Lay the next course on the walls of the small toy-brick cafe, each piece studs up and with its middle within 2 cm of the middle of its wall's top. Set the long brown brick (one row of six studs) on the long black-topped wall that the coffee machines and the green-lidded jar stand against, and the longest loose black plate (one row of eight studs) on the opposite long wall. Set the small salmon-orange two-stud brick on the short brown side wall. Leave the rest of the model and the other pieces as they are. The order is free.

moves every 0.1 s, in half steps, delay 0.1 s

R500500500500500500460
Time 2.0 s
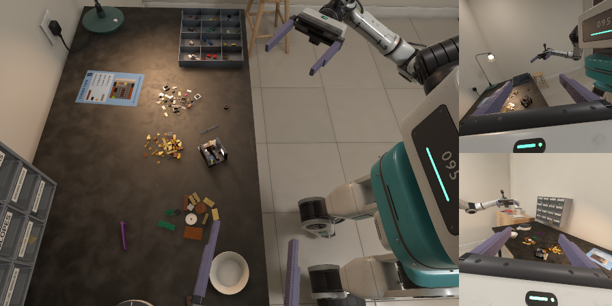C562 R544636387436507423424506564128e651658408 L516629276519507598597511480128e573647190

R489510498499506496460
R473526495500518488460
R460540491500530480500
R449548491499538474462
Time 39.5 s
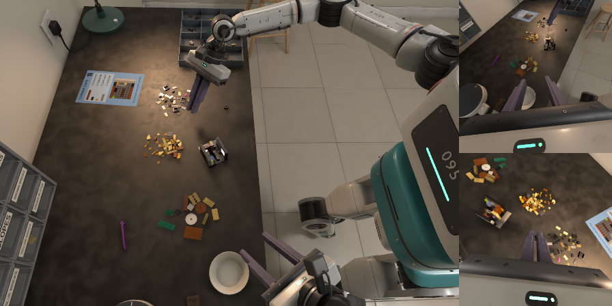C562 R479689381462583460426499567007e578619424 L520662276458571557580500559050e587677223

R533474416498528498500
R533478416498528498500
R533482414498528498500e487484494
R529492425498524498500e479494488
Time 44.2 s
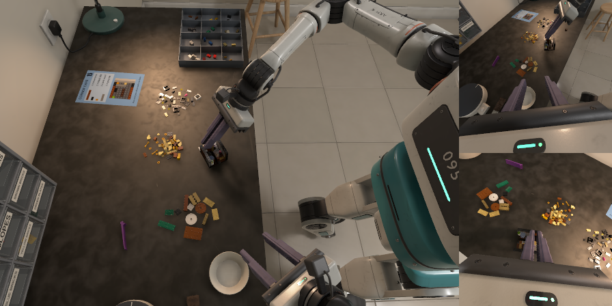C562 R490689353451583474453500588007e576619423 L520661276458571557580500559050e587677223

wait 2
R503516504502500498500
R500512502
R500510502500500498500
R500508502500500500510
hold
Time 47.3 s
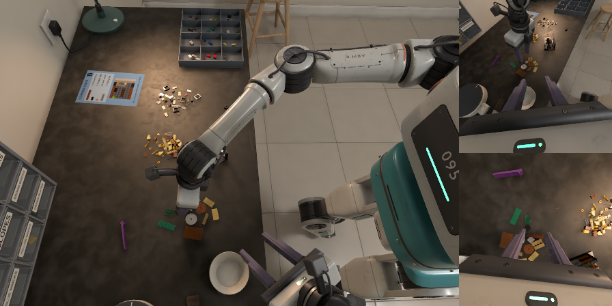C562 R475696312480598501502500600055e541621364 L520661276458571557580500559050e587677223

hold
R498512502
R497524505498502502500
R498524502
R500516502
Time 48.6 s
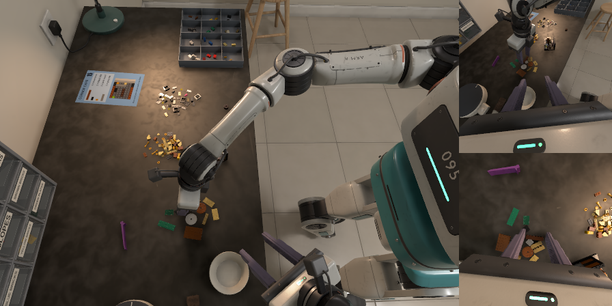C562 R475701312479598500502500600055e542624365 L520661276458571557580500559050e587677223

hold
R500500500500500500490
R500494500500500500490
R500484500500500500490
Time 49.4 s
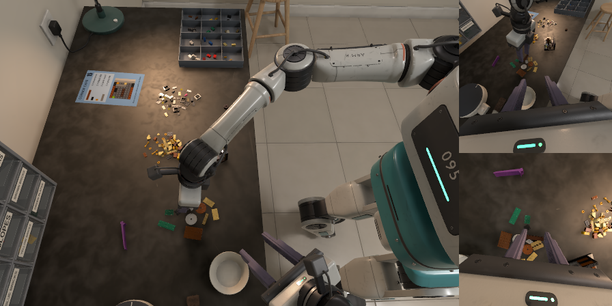C562 R476697312478598499496500600047e542621367 L520661276458571557580500559050e587677223

R538484505496452513500
R542488508493450518500
R546494508490454522500
R548496507487460527500
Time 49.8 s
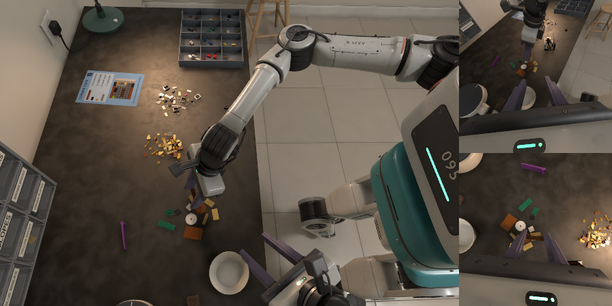C562 R483692314471595488462500593047e545620383 L520661276458571557580500559050e587677223

R548498505479464530500
R546500506474470533500e567520595
R544500506470476536500
R542500504468480537500
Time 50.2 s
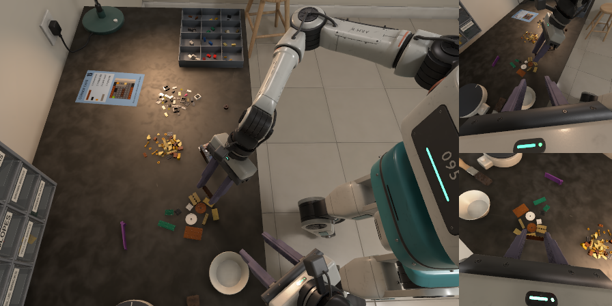C562 R493692315456583466439500579047e557624404 L520661276458571557581500559050e587677223

R535502503468484535500
R529502503471490530500
R525502501473492528500
R522502498476494523500e578570516
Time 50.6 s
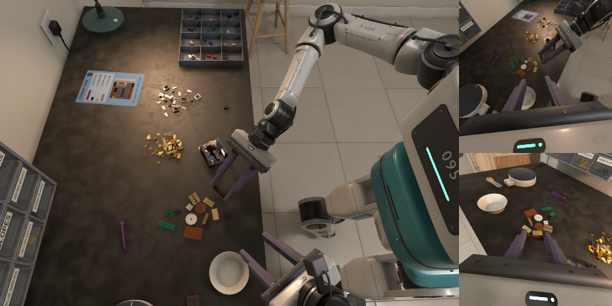C562 R501692316443559443430500571047e575633418 L520661276458571557580500559050e587677223

R516504501481496518500e582582503
R511504504485500517500e576576494
R511506504485500515500e569564487
R511506504485500515500
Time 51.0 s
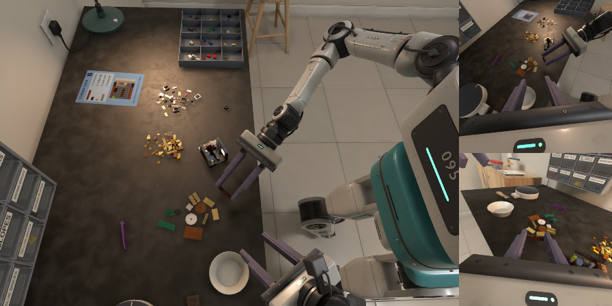C562 R505693317437540433427500569047e591648420 L520661276458571557580500559050e587677223

R513514504486500513500
R517526505490502510500
R515528503493502505500
R506520501
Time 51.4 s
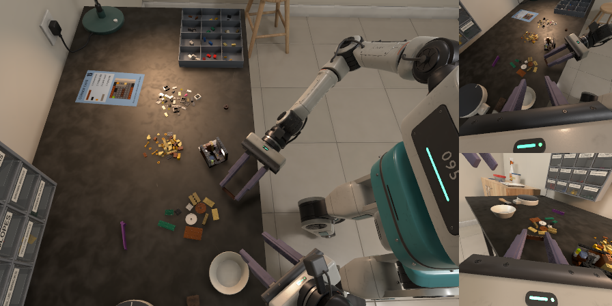C562 R508696318434527430427500569047e603657417 L520661276458571557580500559050e587677223

R500510498
hold
R500502500
hold
hold
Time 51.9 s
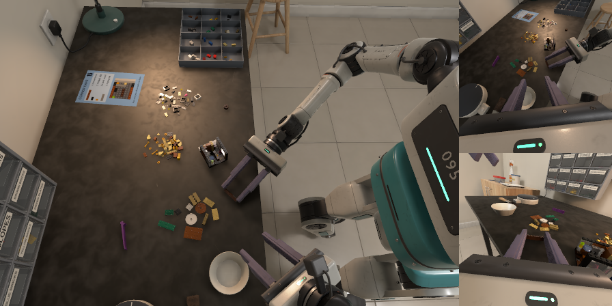C562 R509699318433526430428500569047e605660415 L520661276458571557580500559050e587677223

hold
R500502500502500500511
hold
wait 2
R500496500502500498500
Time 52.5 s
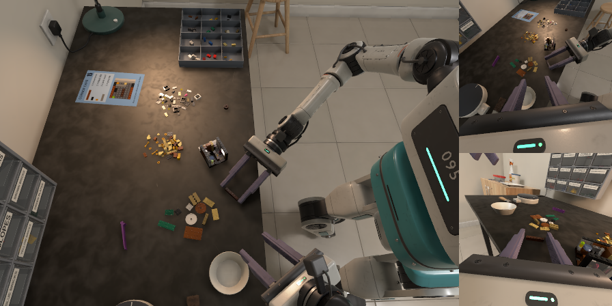C562 R509699318433526430428500569058e605660415 L520662276458571557580500559050e587677223

R498496500510500490500
R498496500521500482500e466472515
R498496498529500472500e455472509
R501498496534498467500
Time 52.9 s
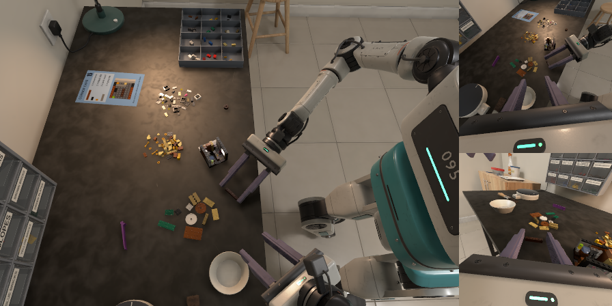C562 R508698318435536433428499569058e601656417 L520661276458571557580500559050e587677223

R500500498536500465500
R500504500536500465500
R500506498536500465500
R500508500536500467500
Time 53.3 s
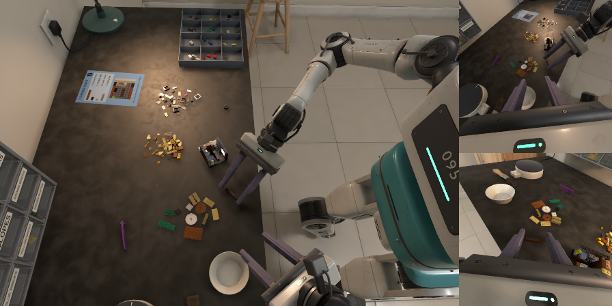C562 R508698317449567446428500569058e586651414 L520661276458571557580500559050e587676223

R500506502530500474500
R500504502519500482500
R500508502508500490500
R500510502504500497500
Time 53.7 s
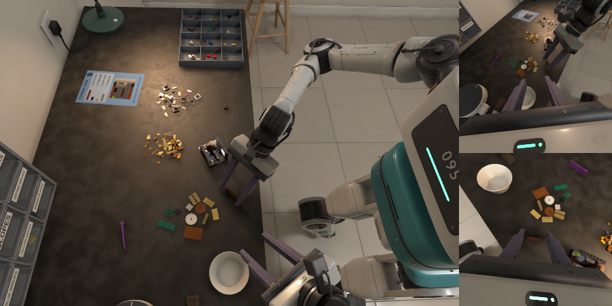C562 R508699317464586463427500569058e572650405 L520661276458571557580500559050e587676223

hold
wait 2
R500500500500500500460
R500500500500500500460
R500500500500500500460
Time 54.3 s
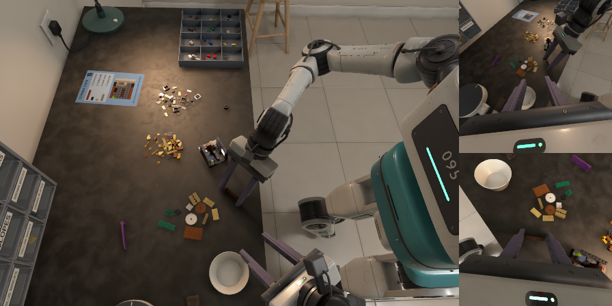C562 R508700317466587464427500569058e572650405 L520661276458571557580500559050e587676223

hold
R500500500500500500460
R500500500500500500490
R500496500500500500490
R500488500500500500490
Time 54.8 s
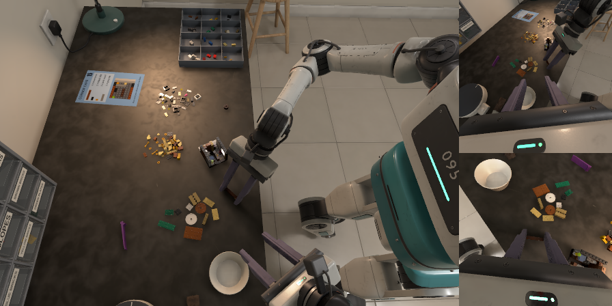C562 R508700317466587464427500569047e572650405 L520661276458571557580500559050e587676223

R498476502500502500500
R493462507500506500500
R485450519500510500500
R469446542500514500500
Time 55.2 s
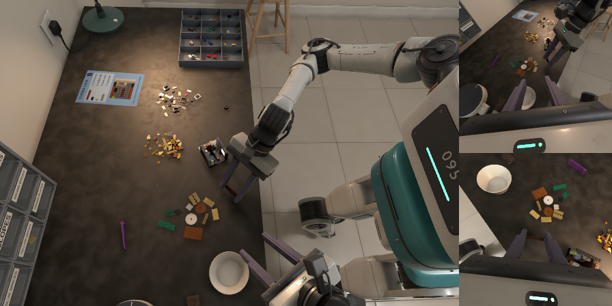C562 R508695318465587465429500570047e571648405 L520661276458571557580500559050e587676223

R457448563500520500500
R449454575500522498500
R445466577500522500500
R444478580500522500500
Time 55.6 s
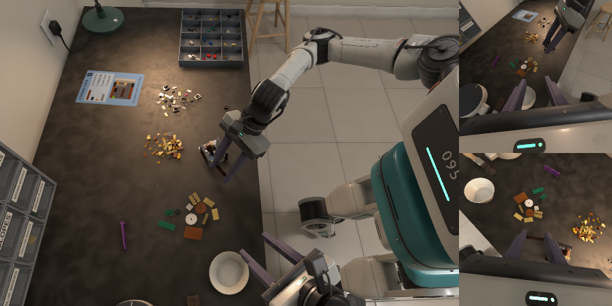C562 R499684330461587470439500579047e570642409 L520661276458571557580500559050e587676223

R449492575500520502500
R467516549502514502500
R482532526502508500500
R494530509500504500500
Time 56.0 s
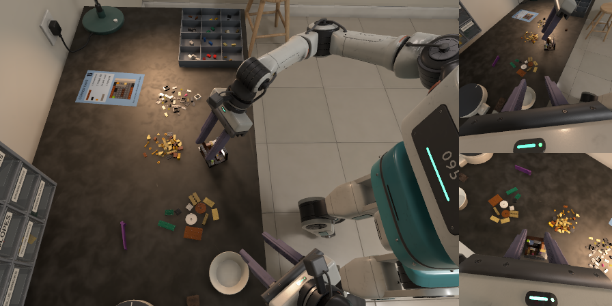C562 R489683345457587476451500587047e572640412 L520661276458571557580500559050e587676223

R498518502
hold
R500502500
hold
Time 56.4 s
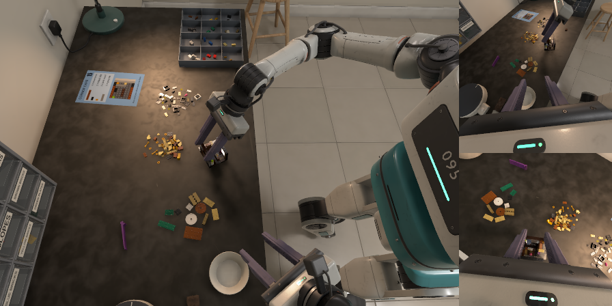C562 R488687346456587476452500588047e573641412 L520661276458571557580500559050e587676223

hold
R500504498
R498510498
R498512500
R500510500
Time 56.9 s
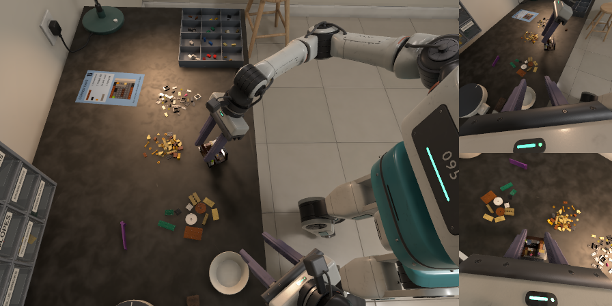C562 R488688346456587476452500588047e573642412 L520661276458571557580500559050e587676223

hold
hold
R502500500
R502496500
R500494500
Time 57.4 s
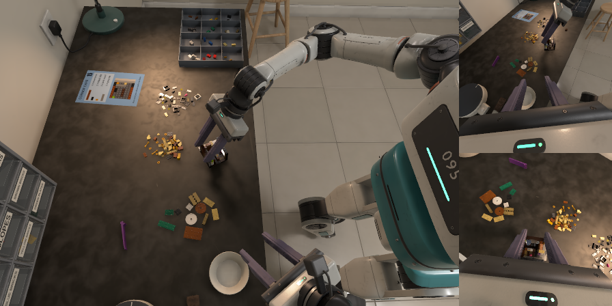C562 R488689346456587476452500588047e573642412 L520661276458571557580500559050e587676223

hold
R500502502
R500506500
R500506500
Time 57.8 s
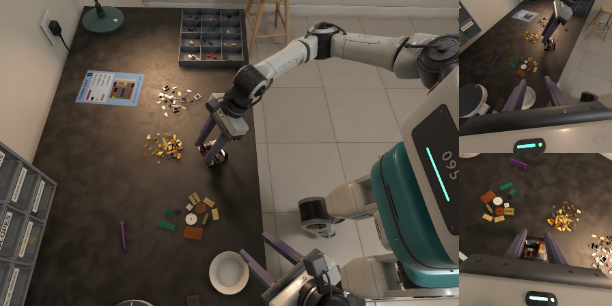C562 R488688346456587476452500588047e573642412 L520661276458571557580500559050e587676223

R500506500
hold
R502506500
hold
hold
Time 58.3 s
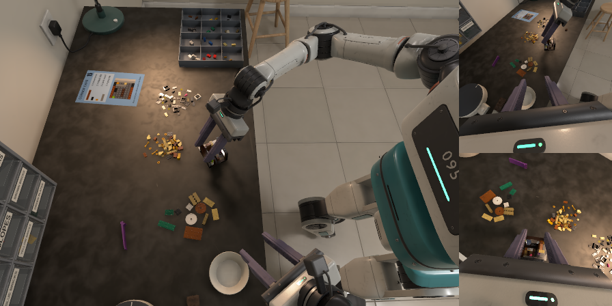C562 R488689346456586476452500588047e573642412 L520661276458571557580500559050e587676223

R502510502
R502512502
R503516504501500496500
R503516504
R503520504
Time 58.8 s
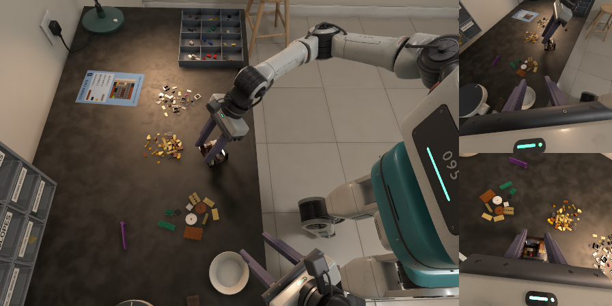C562 R488689346456587476452500588047e573642412 L520661276458571557580500559050e587676223

R503522506
R503524506503502495500
hold
hold
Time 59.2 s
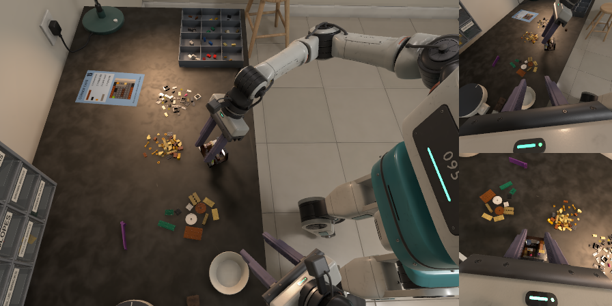C562 R488689346456587476452500588047e573642412 L520661276458570557580500559050e587676223

R503518504502500498500
R500512502
R500510500500500498500
R500508500500500500510
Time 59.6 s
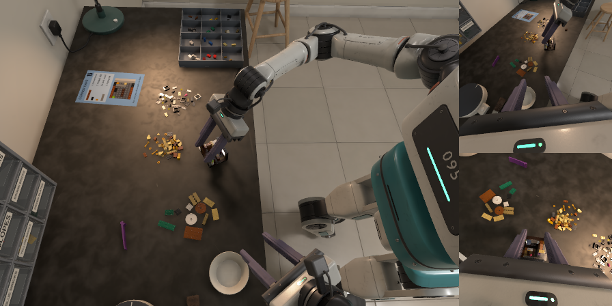C562 R488689346456587476452500588047e573642412 L520661276458571557580500559050e587677223

R500506500
hold
hold
R500504498
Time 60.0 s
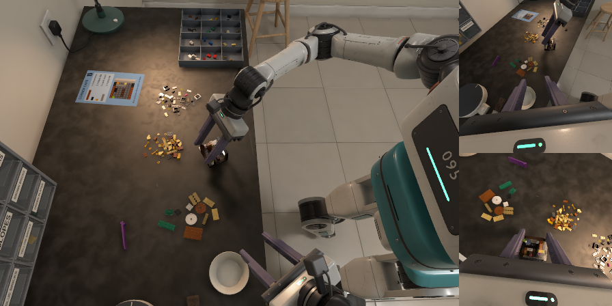C562 R488690346456587476452500588057e573642412 L520661276458571557580500559050e587676223

R500492498
R502476498
R502458502
R507448505500500500540
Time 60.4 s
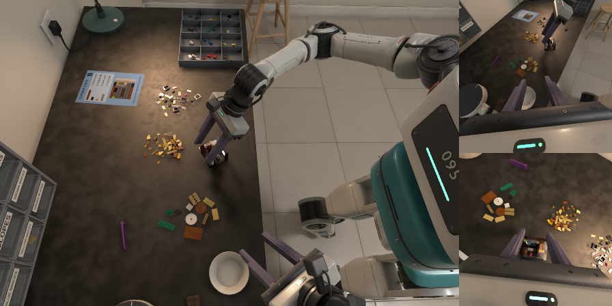C562 R488686346456587476452500588057e573641412 L520661276458571557580500559050e587676223

R525442512500500500540
R542440518500500500540
R556448528500500500540
R565460532500500500526
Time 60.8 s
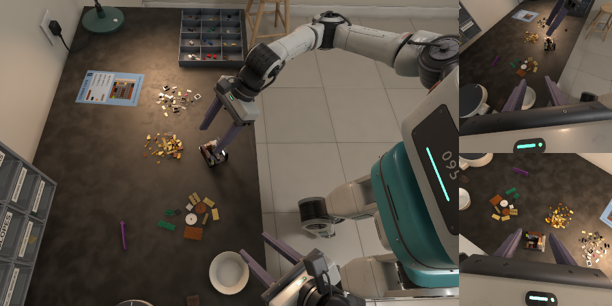C562 R495673349456586476452500588084e574636416 L520661276458571557580500559050e587676223

R572468535
R571474533
R558482528
R540488519
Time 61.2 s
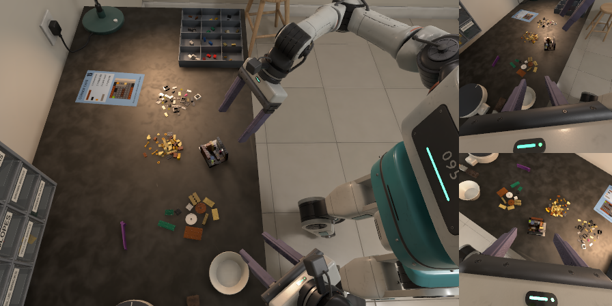C562 R510667357455586477453499588100e587629426 L520661276458571557580500559050e587676223

R520494510
R507498503
hold
hold
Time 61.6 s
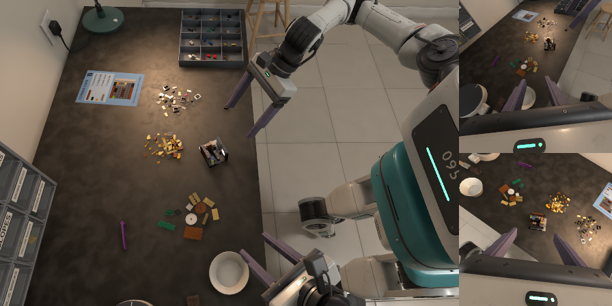C562 R514665359456586477452499588100e592625430 L520661276458571557580500559050e587676223

hold
hold
hold
hold
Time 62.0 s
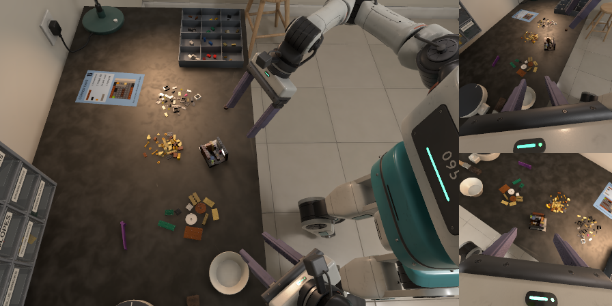C562 R514665359456587476452500588100e592625429 L520661276458571557580500559050e587676223

hold
hold
hold
hold
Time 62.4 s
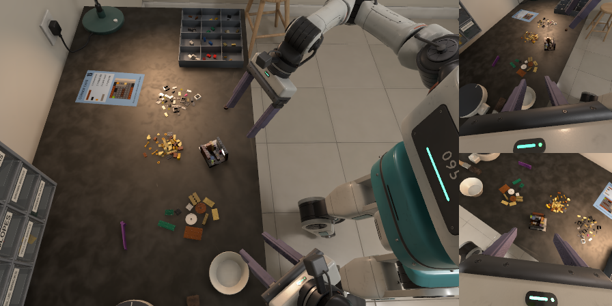C562 R514665359456587476452500588100e592625429 L520661276458571557580500559050e587676223

done
